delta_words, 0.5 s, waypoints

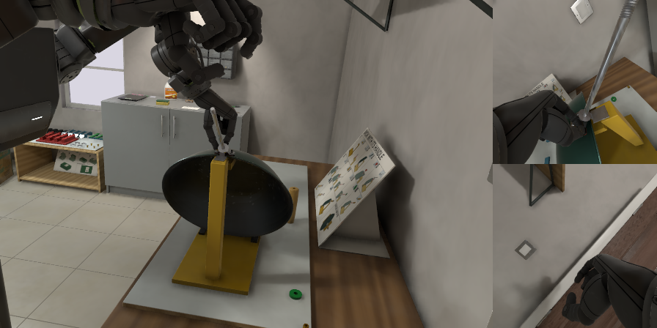R -7 30 353, 63 77 -10, 76 -64 -12, 10, tips 14 23 90, 14 56 92, 5 36 62, -9 34 55, -18 33 50. L -39 222 741, 0 100 1, -99 0 -12, 0, tips 14 -33 103, 14 -44 104, 6 -37 56, -8 -34 50, -18 -34 45. Base. Camera 538, 3 33 94, 100 -8 0

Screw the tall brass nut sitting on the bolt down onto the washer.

R right 1 away 1 tipaway 0 close 1t500499501i500500500m500500499r500500500l500500499 L right 1 away 2 cw 24t499492498i501507497m500499497r500498497l500499498 B500500500
